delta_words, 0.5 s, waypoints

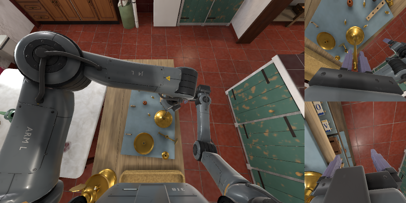R 330 797 307, 0 100 0, 100 0 0, 94. L 92 536 174, 0 100 0, 86 0 50, 21. Base. Head 0 69. Camera 853, 0 93 36, 100 0 0

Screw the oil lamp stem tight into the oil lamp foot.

R right 0 L ccw 44 close 21 E501500
